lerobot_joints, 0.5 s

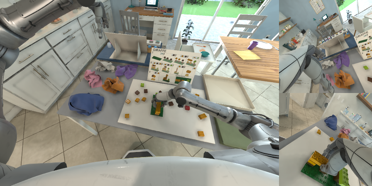R joints 21 52 -46 124 61 -58 -18, 474 -169 84, 0 0 -100, 26 97 0, 25, tips 15 30 134, 26 71 135, 8 72 136, -11 47 60. L joints 82 51 -50 109 64 -97 68, 688 140 515, 0 0 -100, -100 0 0, 104, tips 9 10 133, 25 -112 135, 6 -113 135, -11 -113 131. Torso joints 794. Base. Camera 129 -5 724, 59 -4 -81, -6 -100 0
{"right_j1.pos": 20.8, "right_j2.pos": 52.3, "right_j3.pos": -45.5, "right_j4.pos": 124.2, "right_j5.pos": 60.9, "right_j6.pos": -58.0, "right_j7.pos": -17.5, "right_grip.pos": 25, "right_thumb_x.pos": 15.2, "right_thumb_y.pos": 29.8, "right_thumb_z.pos": 133.8, "right_index_x.pos": 25.9, "right_index_y.pos": 71.4, "right_index_z.pos": 135.2, "right_middle_x.pos": 7.7, "right_middle_y.pos": 71.6, "right_middle_z.pos": 135.5, "right_ring_x.pos": -10.6, "right_ring_y.pos": 46.7, "right_ring_z.pos": 60.3, "left_j1.pos": 82.0, "left_j2.pos": 51.0, "left_j3.pos": -50.1, "left_j4.pos": 108.6, "left_j5.pos": 63.9, "left_j6.pos": -97.2, "left_j7.pos": 67.7, "left_grip.pos": 100, "left_thumb_x.pos": 8.8, "left_thumb_y.pos": 10.0, "left_thumb_z.pos": 133.1, "left_index_x.pos": 24.9, "left_index_y.pos": -112.5, "left_index_z.pos": 134.8, "left_middle_x.pos": 6.5, "left_middle_y.pos": -112.6, "left_middle_z.pos": 135.3, "left_ring_x.pos": -11.3, "left_ring_y.pos": -113.3, "left_ring_z.pos": 131.3, "t1.pos": 794.4, "forward.pos": 0.0, "left.pos": 0.0, "turn_left.pos": 0.0}

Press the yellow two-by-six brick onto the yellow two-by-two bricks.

{"right_j1.pos": 20.3, "right_j2.pos": 51.6, "right_j3.pos": -46.2, "right_j4.pos": 122.5, "right_j5.pos": 60.4, "right_j6.pos": -57.0, "right_j7.pos": -18.8, "right_grip.pos": 10, "right_thumb_x.pos": 17.2, "right_thumb_y.pos": 60.8, "right_thumb_z.pos": 121.8, "right_index_x.pos": 23.9, "right_index_y.pos": 56.1, "right_index_z.pos": 129.9, "right_middle_x.pos": 6.1, "right_middle_y.pos": 54.6, "right_middle_z.pos": 128.8, "right_ring_x.pos": -10.6, "right_ring_y.pos": 46.8, "right_ring_z.pos": 60.3, "left_j1.pos": 82.0, "left_j2.pos": 51.0, "left_j3.pos": -50.1, "left_j4.pos": 108.4, "left_j5.pos": 63.9, "left_j6.pos": -97.2, "left_j7.pos": 67.7, "left_grip.pos": 100, "left_thumb_x.pos": 8.8, "left_thumb_y.pos": 10.0, "left_thumb_z.pos": 133.1, "left_index_x.pos": 24.9, "left_index_y.pos": -112.5, "left_index_z.pos": 134.8, "left_middle_x.pos": 6.5, "left_middle_y.pos": -112.6, "left_middle_z.pos": 135.3, "left_ring_x.pos": -11.3, "left_ring_y.pos": -113.3, "left_ring_z.pos": 131.3, "t1.pos": 794.4, "forward.pos": 0.0, "left.pos": 0.1, "turn_left.pos": 0.0}
